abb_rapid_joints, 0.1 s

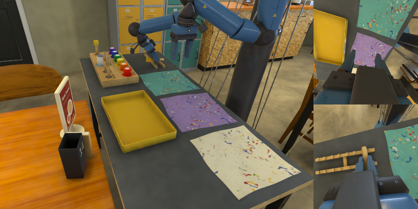R joints 4 10 68 -7 -114 168, 346 -262 52, -60 -7 -80, -11 99 0, 14. L joints -16 -10 127 1 -115 -58, 351 132 214, 4 -3 -100, -96 -26 -3, 60. Torso joints 802. Base. Camera 663 914 509, -23 -81 -54, -97 24 5
T_ROB_R: MoveAbsJ [4.5,9.8,67.7,-7.2,-113.9,168.4], vmax, fine, tool0;
T_ROB_R: g_MoveTo 13.8;
T_ROB_L: MoveAbsJ [-16.4,-9.6,127.5,1.0,-115.3,-58.1], vmax, fine, tool0;
T_ROB_L: g_MoveTo 59.8;
Set_torso [801.7];
Set_base [0.0,0.0,0.0];

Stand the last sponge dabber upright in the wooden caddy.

T_ROB_R: MoveAbsJ [5.6,8.7,76.1,-6.8,-113.4,167.7], vmax, fine, tool0;
T_ROB_R: g_MoveTo 9.5;
